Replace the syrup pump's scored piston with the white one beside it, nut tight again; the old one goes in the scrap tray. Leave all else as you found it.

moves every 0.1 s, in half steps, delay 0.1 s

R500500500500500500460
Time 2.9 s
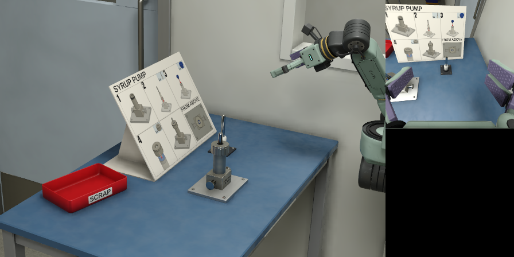C523 R574640687432552551557494582120e662680684

R489506492491504500460e508482498
R474516479476510500460e518452491
R453526463464514499460e525426488
R436536451462514500461e513412485
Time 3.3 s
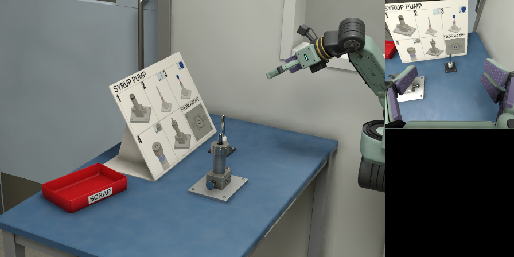C523 R570642684434558548561503579105e664675683

R426544442464516499500e481422498
R421548438463518498500
R421546436463518498500
R422544440463518498500
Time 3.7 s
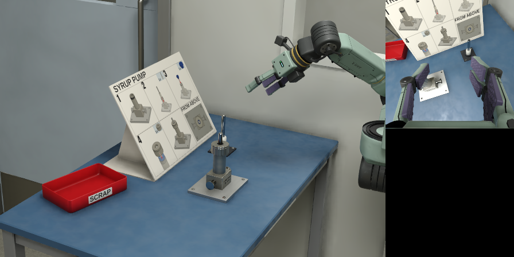C523 R554651672441570539570522568070e660659683

R435538447463518498500
R452528461465520497500
R473518475474514497500
R489508490488506497500
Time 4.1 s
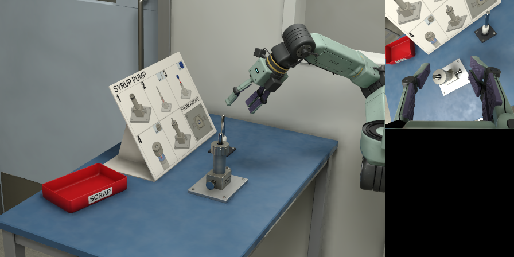C523 R542659662448580528579534550071e645651685

hold
hold
R497500499497502499500
R487502491489508492500
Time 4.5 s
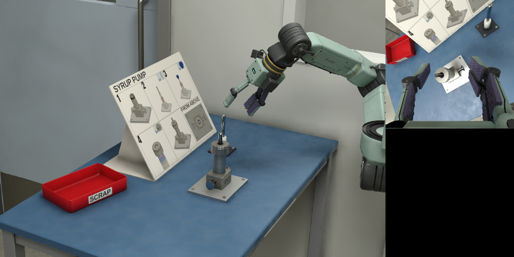C523 R542659662449582526580535548071e643650685

R473506480480514481500
R462512472477518475500
R459516471477520475500
R461524470478520473500
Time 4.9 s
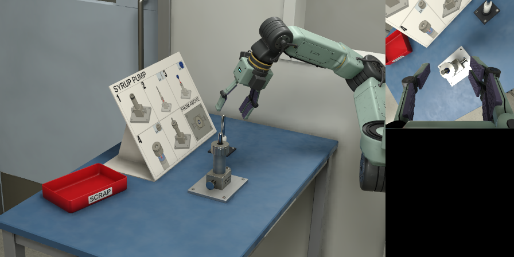C523 R536661657463591519589529535071e634644684

R465532473478520473500
R474542479481522474500
R485548487481522474500e445506497
R495546494483522473500
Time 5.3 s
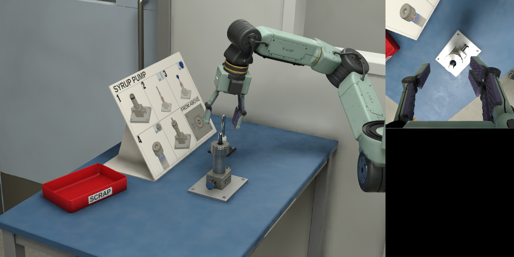C523 R529668652484598509598514517071e618638681

R498540496483520473500
R499522498490512483500
hold
hold
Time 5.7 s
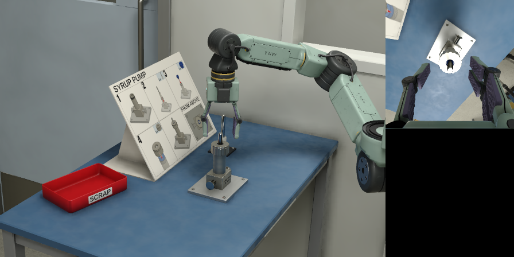C523 R529675651500600500600500504071e610640681

hold
R502522499501514502490
R504544500500528500500
R504552500500534500500
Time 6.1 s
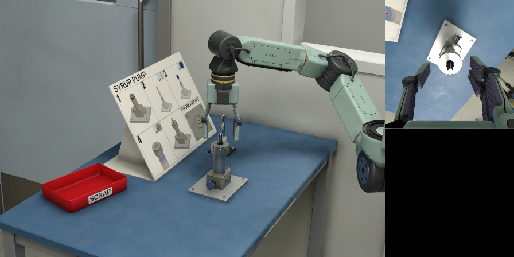C523 R529678651500600500600500498068e610640681

R503542501500532500500
R502524499500520500500
hold
hold
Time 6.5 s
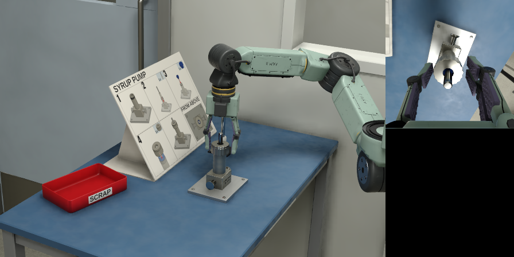C523 R530685651500600500598500480061e613642682

R498500501500500500475
hold
R500500500
hold
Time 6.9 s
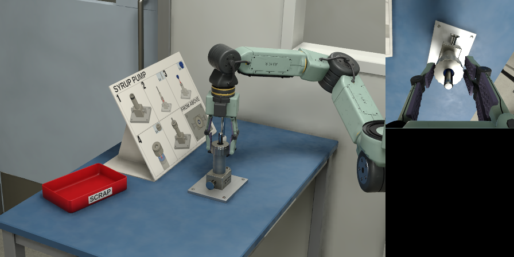C523 R529685651500600500598500479050e612642682

hold
hold
hold
hold
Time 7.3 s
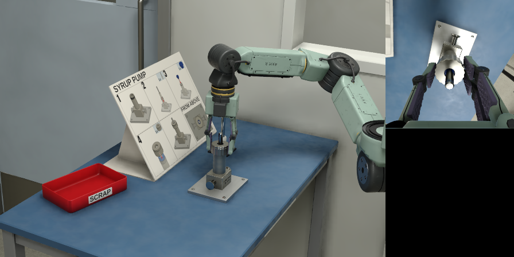C523 R529685651500600500598500479048e612642682

R504500498500456500500
R504500498500410500500e488538512
R504498500500388500500
R504498500499386498500e494518505
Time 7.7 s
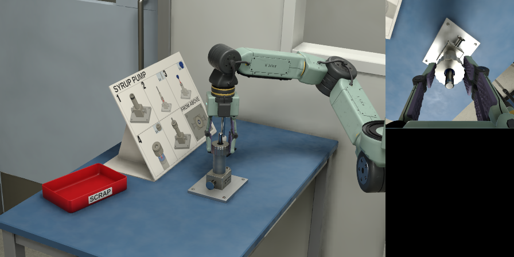C523 R529685651499600500598501520048e611645683

R504498500499390498500
R504498500499388498500e500500500
R504498500502390499500e502498499
R504498500502388499500e504494498
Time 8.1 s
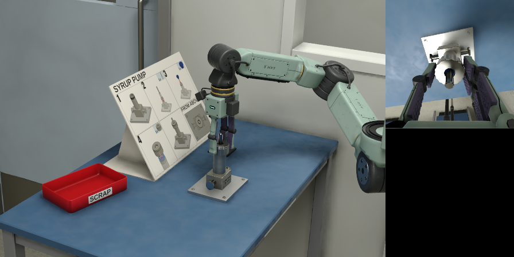C523 R529685651499600500555501583048e610648684

R505498502501386497500e500498500
R505500502501390497500e498502501
R505498502501388497500e500498500
R505498502502388499500e500500500
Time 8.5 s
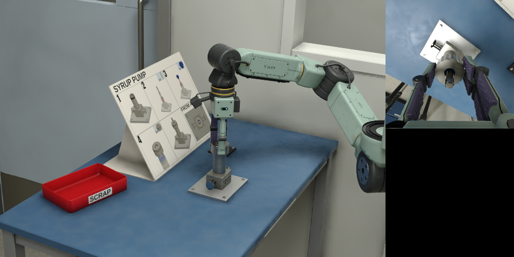C523 R529685651499600499479501598048e610648684

R505498502502386499500e504494498
R506498504502388499500
R504500505502388499500e502496499
R504500505502390499500e502496499
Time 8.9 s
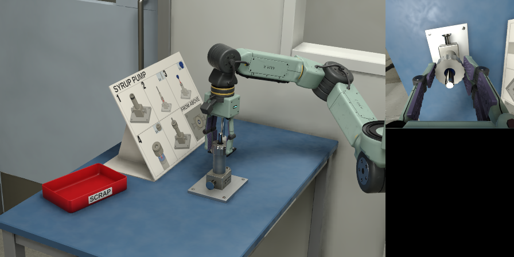C523 R529685651500600499415500553048e610649684

R504500505502390499500e505488497
R503498505502388499500e500500500
R503498505503388501500e502498499
R503498505503390501500e500500500
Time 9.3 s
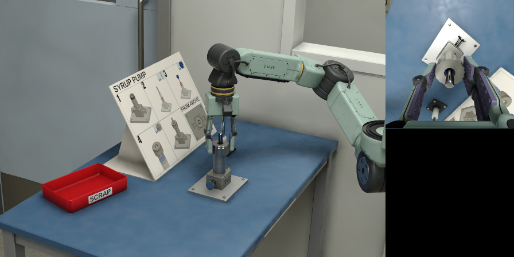C523 R529685651500600499403500476048e610648684

R503500505503388501500e504494498
R500500504502390499500e502496499
R500500504502388499500e498504501
R500500504500388500500e502496499
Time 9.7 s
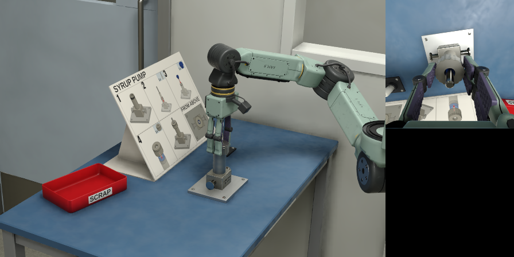C523 R529685651500600500449500414048e610648684

R500500504501390502500
R500500504501398502510
R499500503500434500509
R499500503502474499500
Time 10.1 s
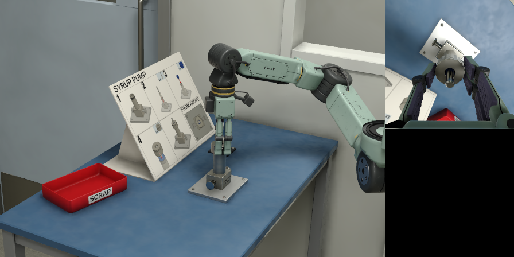C523 R529685651500600500521500402052e609651685

R500498500
R500500500500506500500
R500500500500546500500
R500500500500590500500
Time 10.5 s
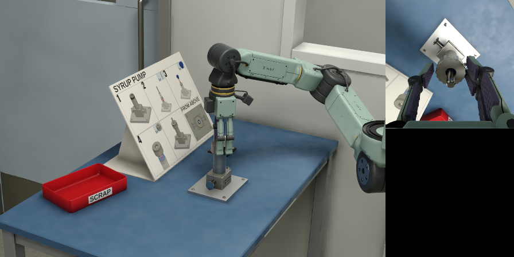C523 R529685652500600500521500402057e608651685

R502500499500610500500e519456489
R500500500500614500500
R500500500500616500500
R499500498501614502500
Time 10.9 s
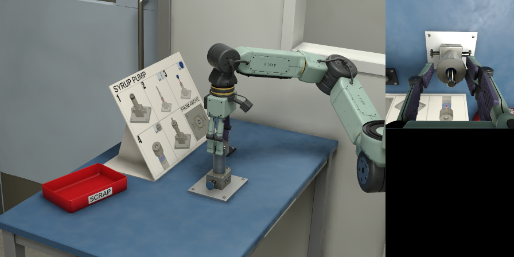C523 R529685652501600500445501416057e611644683

R500500500501614502500e508484494
R502498499498614501500e502506504
R500500500498616501500e501504502
R500500500500614500500e500500500
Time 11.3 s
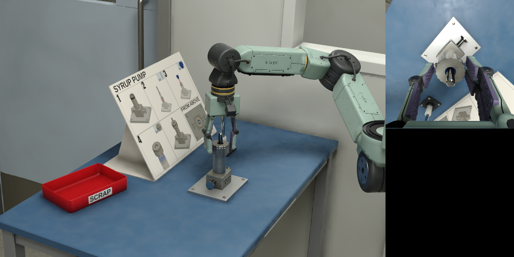C523 R529685651500600500401500484057e613640681

R500500500500616500500e502498499
R500500500500614500500e499506503
R500500500500614500500e502498499
R499500498500616500500e501502502
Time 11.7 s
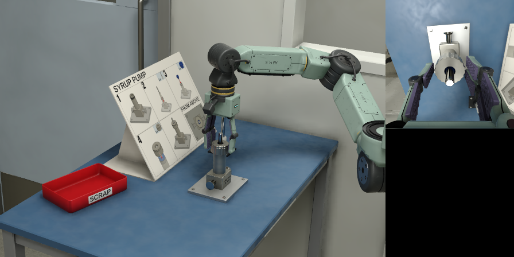C523 R529685651500600500422500563057e613640681

R500500500500616500500e503500501
R500502500500616500500e501504502
R500500500500616500500e504496498
R500500500501612502500e502498499
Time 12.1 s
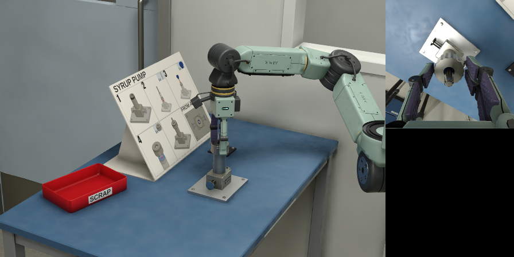C523 R529685651500600500495500600057e613640681

R500500500501614502500e499506503
R500500500500616500500e500500500
R500500500500616500500e499498498
R500500500500616500500e501494497
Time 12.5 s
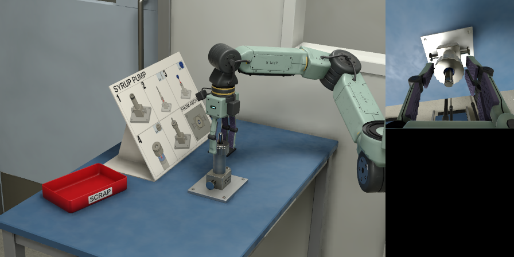C523 R529685651500600500570500571057e613640681

R500500500500616500500e497506504
R500500500500614500500e502496499
R499500498500616500500e500502500
R502500499500614500500e503492496
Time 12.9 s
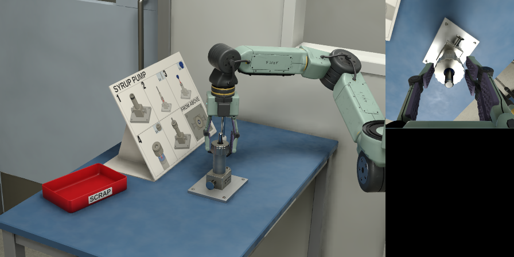C523 R529685651500600500600500496057e613639681

R500500500500616500500e505482493
R500500500500608500500e505488496
R500500500500570500500
R500500500500526500500
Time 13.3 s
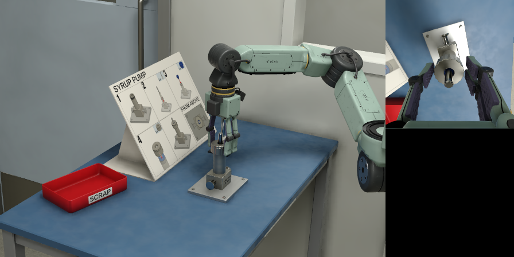C523 R529685651500600500568500427057e614637680

hold
R500500500500500500478
hold
hold
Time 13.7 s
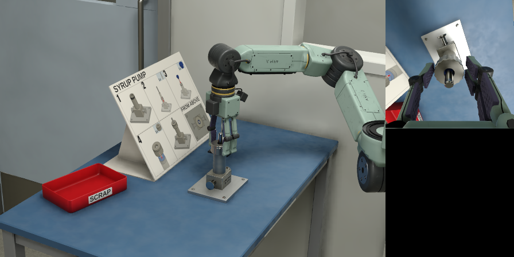C523 R529685651500600500564500423055e614637680

hold
hold
hold
hold
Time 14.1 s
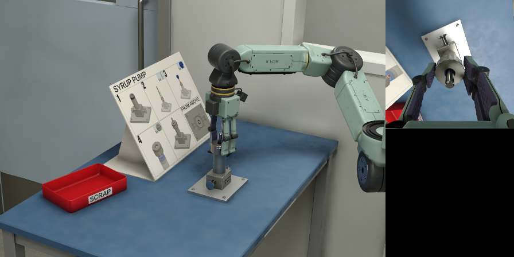C523 R529685651500600500564500423049e614637680

hold
R499500498500452500500e494524510
R499500498500406500500
R501500497500386500500
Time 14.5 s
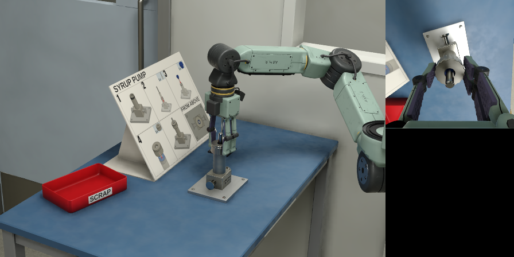C523 R529685651501600500579500438048e613638681

R501500497501382502500
R502500499498384501500
R502500499498384501500e495524509
R504500498498384501500
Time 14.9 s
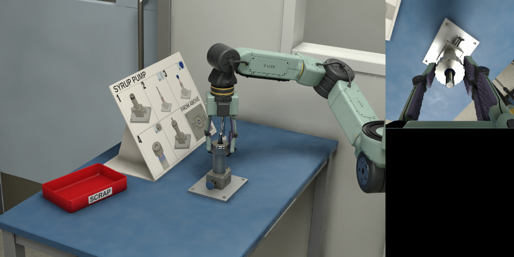C523 R529685651500600500600500506048e610647683

R504500498501384502500e505500502
R504500498498382501500e505502502
R504500498498382501500e508492498
R504500500497382499500
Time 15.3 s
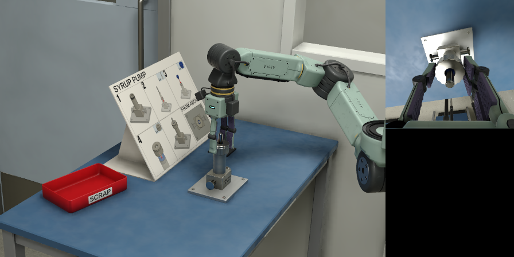C523 R529685651500600501554500584048e609648684

R504500500497384499500e504498500
R504500500499384498500
R504500500499384498500e506494499
R505500502499384498500
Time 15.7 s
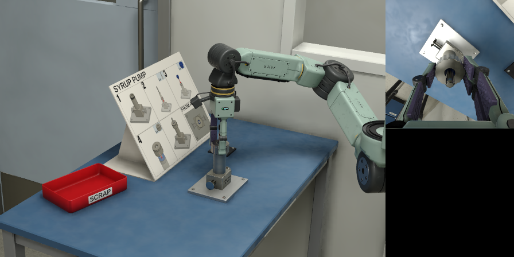C523 R529685651499600501484499599048e610648684

R505500502499382498500e501504502
R504500503499384498500e500500500
R504500503499384498500e502496499
R504500503501386497500e500500500
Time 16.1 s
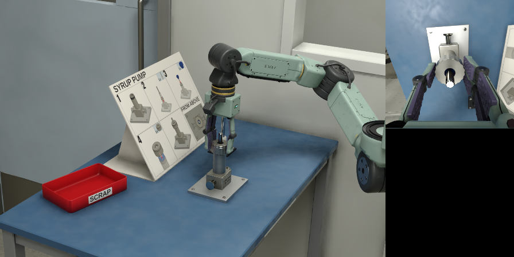C523 R529685651499600500411499546048e610648684

R504500503501384497500e499496498
R502500504501386497500e497498499
R502500504501386497500e499494498
R502500504501384497500e497498499
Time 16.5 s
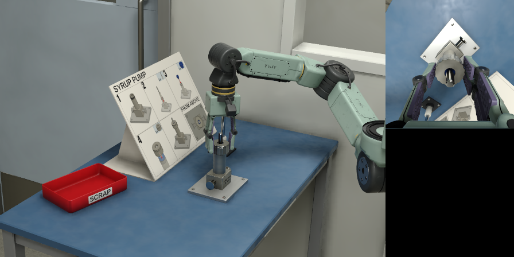C523 R529684651499600499406499465048e610648684

R502500504504384498500e499496498
R502500504504386498500e497498499
R502500504504386498500
R501500502504384498500e494508501
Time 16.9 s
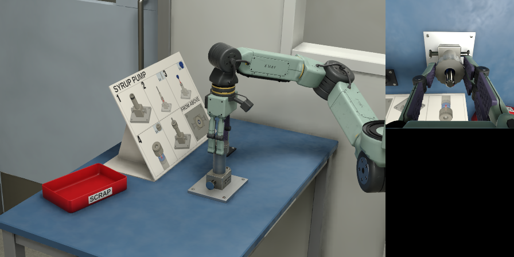C523 R529684651500600499453499411048e610648684

R501500502504394500510e499496498
R501500502503432501509
hold
R500500500502496499500
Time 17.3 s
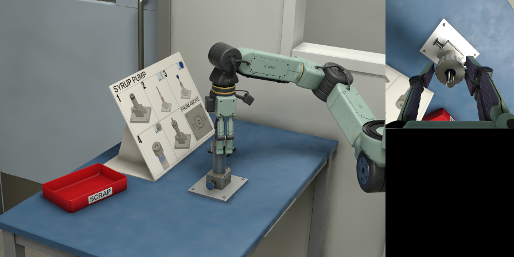C523 R529684651500600499522500402056e609650685

R499500498502508499500
R499500498500546500500
R500500500500588500500
R500500500500610500500e517454485
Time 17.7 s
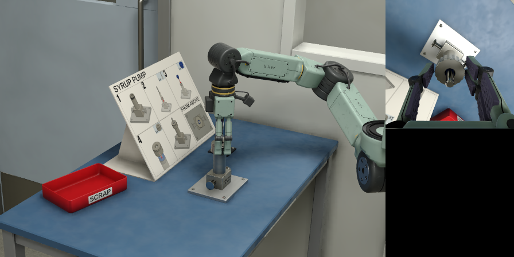C523 R529684651500600500511500401057e609649684

R500500500500616500500
R500498500500616500500
R500498500500614500500e505486496
R500500500500614500500e502496499
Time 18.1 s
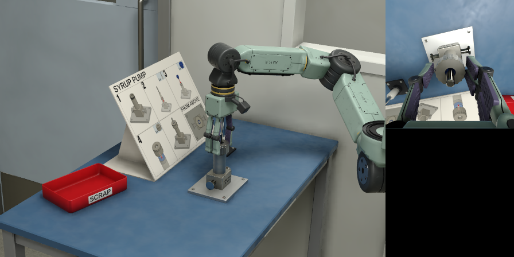C523 R529684651501600500428501431057e613639681

R500502500500616500500e501504502
R500500500500616500500e501506502
R500500500501614502500e503502501
R500500500500614500500e503500501
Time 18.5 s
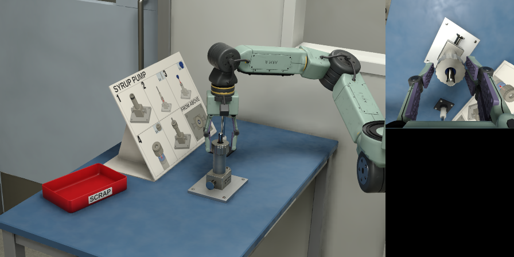C523 R529684651500600500400500507057e613640681

R500500500500618500500e502496499
R500500500500616500500e499506503
R500500500500614500500e501504502
R499500498501614502500e501504502
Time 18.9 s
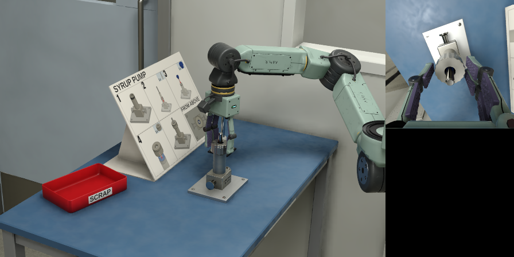C523 R529684651500600500439500580057e613639681

R500500500501614502500e504494498
R500500500500614500500e503500501
R500500500498614501500e499506503
R497500499500614500500e500500500
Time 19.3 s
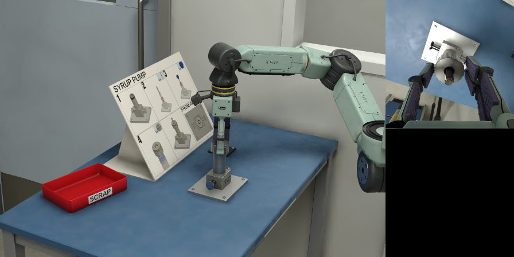C523 R529684651500600500518500598057e613639681

R500500500500614500500e500498500
R500500500500616500500e499496498
R500502500500616500500e499506503
R500500500500616500500e501496497
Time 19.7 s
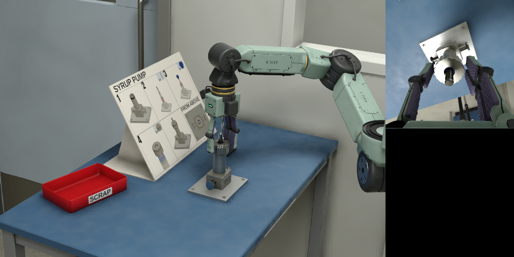C523 R529684651500600500585500552057e613639681

R500500500500614500500e500500500
R500500500500616500500e500498500
R500500500500614500500e498502501
R500500500500612500500
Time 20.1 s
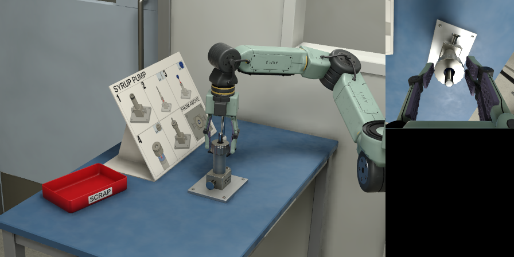C523 R529684651500600500596500472057e613639681

R500500500500608500500e509472487
R500498500500570500500
R500500500500528500500
hold
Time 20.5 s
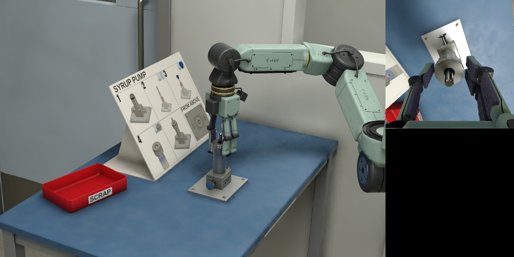C523 R529684651500600500564500423057e614635679

R500500500500500500478
hold
hold
hold
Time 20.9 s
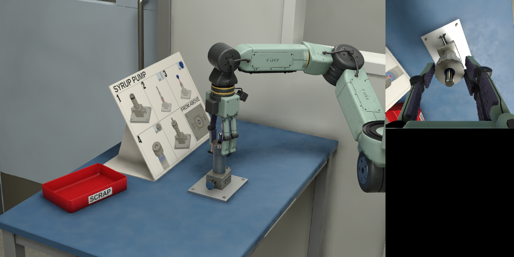C523 R529684651500600500562500421051e614635679

hold
hold
hold
hold
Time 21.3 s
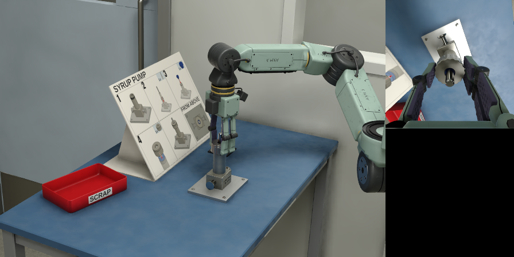C523 R529684651500600500562500421048e614635679

hold
hold
R500500500500452500500
R500500500500406500500
R500500500500384500500
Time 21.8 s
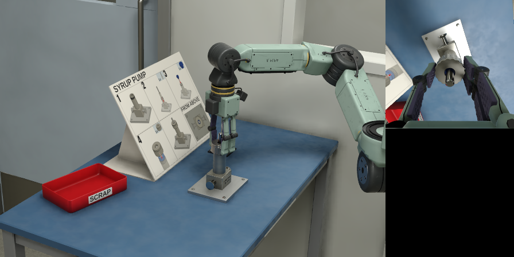C523 R529684651500600500570500429048e614636680

R501500497500386500500e484548519
R502500499500386500500
R502500499500386500500
R502500499500384500500e495514504
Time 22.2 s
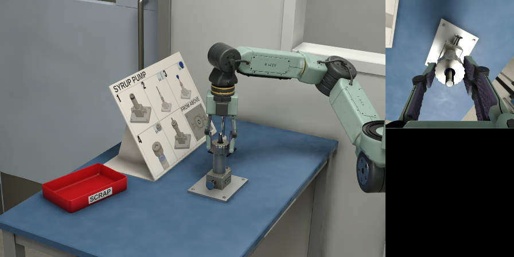C523 R529684651500600500600500494048e611646683

R502500499499384498500e500500500
R502500499499386498500e502496499
R502500499500384500500
R502500499500384500500e500500500
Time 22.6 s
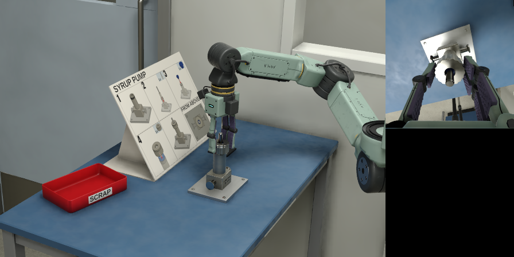C523 R529684651500600500564500577048e610648684

R503500501500384500500e500500500
R503500501502384499500e504492498
R503500501502386499500e498504501
R503500501502384499500e503490496
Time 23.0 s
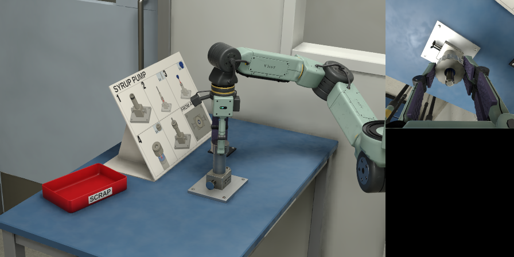C523 R529684651499600499486500599048e610648684

R503500501502384499500
R503500501502386499500e504494498
R503500501500384500500e500500500
R501500502500386500500e504490498
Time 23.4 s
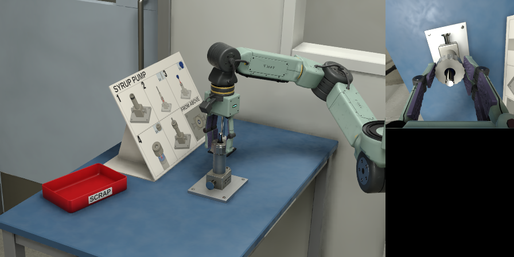C523 R529684651500600499417500556048e609648684

R501500502500384500500e498502501
R501500502500384500500e504494498
R501500502500384500500e500502500
R501500502500388500500e502496499
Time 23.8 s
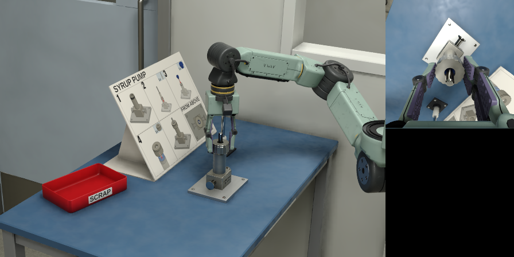C523 R529684651500600499401500486048e609647684

R501500502500386500500e501504502
R501500502500384500500e504494498
R501500502500384500500e498504501
R501500502500384500500
